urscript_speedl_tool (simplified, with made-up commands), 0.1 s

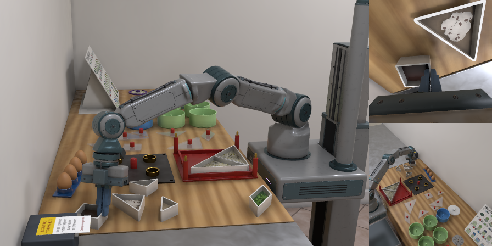R -200 576 1074, -5 97 -25, 98 0 -21, 3. Base. Camera 609, 1 30 96, 100 -2 0

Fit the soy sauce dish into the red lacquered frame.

speedl(in_tool([-0.008, 0.001, -0.024, 0.00, 0.00, 0.00]), a=5)
rq_move(255)
set_base([0.000, 0.000, 0.00])
